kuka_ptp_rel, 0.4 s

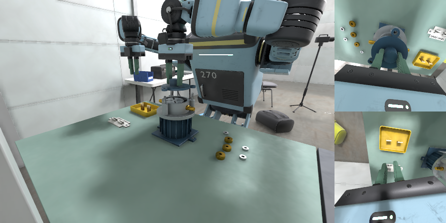R joints 146 62 -100 118 -72 97 38, 429 -297 222, -1 0 -100, -30 95 0, 18. L joints 130 12 -84 89 100 -98 79, 485 0 215, 1 0 -100, 0 -100 0, 35. Torso joints 378. Base. Camera 915 335 311, -71 -61 -36, -65 76 -1

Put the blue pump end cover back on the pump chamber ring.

R: PTP_REL {A1 0.02, A2 0.06, A3 0.01, A4 0.07, A5 0.01, A6 0.01, A7 0.01}
L: PTP_REL {A1 -0.93, A2 0.02, A3 -0.42, A4 0.91, A5 -0.83, A6 0.74, A7 0.69}
L: GRIP(20.3)
